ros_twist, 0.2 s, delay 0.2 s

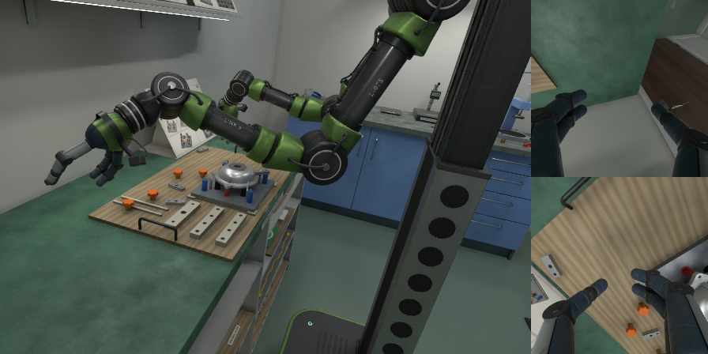R 632 -194 130, -2 0 -100, -87 48 1, 32, tips 0 -25 145, 12 24 147, -12 24 146. L 636 523 246, 52 27 -81, 4 94 34, 89, tips 0 53 145, 12 -53 146, -12 -53 146. Base. Camera 142 983 560, 23 -88 -41, -94 -31 12

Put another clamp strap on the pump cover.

right_twist: {linear: {x: 0.219, y: -0.133, z: -0.003}, angular: {x: 0.01, y: 0.01, z: 0.37}}
right_gripper: {position: 0.032}
right_thumb: {thumb_x: 0.000, thumb_y: 0.000, thumb_z: 0.000}
right_index: {index_x: 0.000, index_y: 0.000, index_z: 0.000}
right_middle: {middle_x: 0.000, middle_y: 0.000, middle_z: 0.000}
left_twist: {linear: {x: 0.000, y: 0.000, z: 0.000}, angular: {x: 0.00, y: 0.00, z: 0.00}}
left_gripper: {position: 0.089}
left_thumb: {thumb_x: 0.000, thumb_y: 0.000, thumb_z: 0.000}
left_index: {index_x: 0.000, index_y: 0.000, index_z: 0.000}
left_middle: {middle_x: 0.000, middle_y: 0.000, middle_z: 0.000}
cmd_vel: {linear: {x: 0.000, y: 0.000}, angular: {z: 0.00}}
